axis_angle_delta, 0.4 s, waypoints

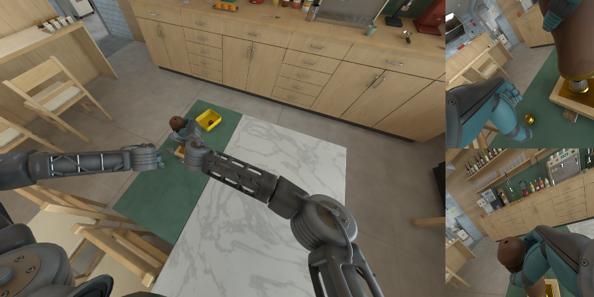R 498 358 189, 6 85 -53, 100 -8 0, 46, tips 14 15 124, 21 76 125, 4 76 125, -12 73 122. L 375 429 62, 1 0 -100, -48 -88 -1, 62, tips 15 -9 124, 24 -85 125, 6 -85 125, -10 -40 67. Base. Head 25 59. Camera 221 29 676, 47 22 -86, 43 -90 0

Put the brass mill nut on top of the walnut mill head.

right position: 0.0 0.0 -0.9; gripper: 3.2; thumb: 0.2 1.8 -0.3; index: 0.0 -0.8 -0.1; middle: 0.1 -0.6 -0.1; ring: 0.0 -0.3 -0.1
left position: 0.0 0.0 -1.0; rotation: -0.22 -0.59 0.77 0.2; gripper: 5.2; thumb: 0.0 -0.5 0.0; index: 0.0 0.5 0.0; middle: 0.0 0.5 0.0; ring: 0.0 -0.1 0.0
base: 0.0 0.0 0.0
